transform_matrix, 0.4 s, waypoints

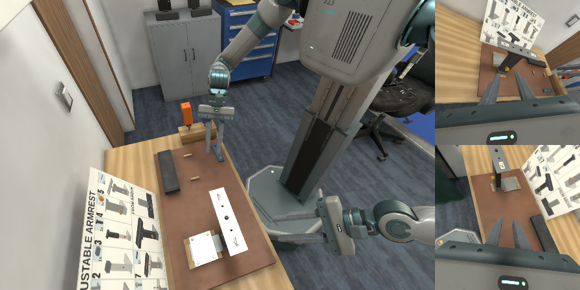R 504 -104 209, 40 42 -81, 76 -65 3, 29. L 513 253 214, 57 -58 -58, -22 -79 57, 43. Base. Camera 782 344 809, -37 -56 -74, -83 56 -1
right matrix: 0.521 0.756 0.396 0.504 0.627 -0.654 0.423 -0.104 0.579 0.028 -0.815 0.209; gripper: 0.029
left matrix: 0.791 -0.215 0.573 0.513 0.204 -0.790 -0.578 0.253 0.577 0.574 -0.581 0.214; gripper: 0.043
base: 0.000 0.000 0.000

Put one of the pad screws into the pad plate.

right matrix: 0.567 0.549 0.614 0.410 0.381 -0.836 0.396 -0.217 0.730 0.009 -0.683 0.109
